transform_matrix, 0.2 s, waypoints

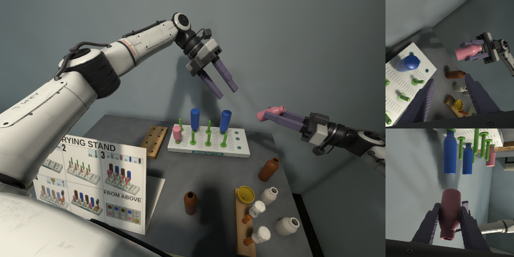R 633 -100 244, 31 95 -3, -94 31 13, 39. L 621 69 304, -5 -71 -70, -30 -66 69, 62. Base. Head 20 44. Camera 147 28 560, 67 25 -70, 34 -94 0
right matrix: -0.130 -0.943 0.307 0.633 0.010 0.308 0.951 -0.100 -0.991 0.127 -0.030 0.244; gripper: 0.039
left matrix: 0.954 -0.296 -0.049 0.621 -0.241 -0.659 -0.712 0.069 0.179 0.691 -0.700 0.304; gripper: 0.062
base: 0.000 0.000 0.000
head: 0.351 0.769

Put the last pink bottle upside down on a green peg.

right matrix: -0.051 -0.973 0.225 0.594 0.273 0.203 0.940 -0.082 -0.961 0.109 0.256 0.314; gripper: 0.000
left matrix: 0.982 -0.171 -0.079 0.586 -0.150 -0.455 -0.878 0.077 0.114 0.874 -0.473 0.354
head: 0.349 0.770
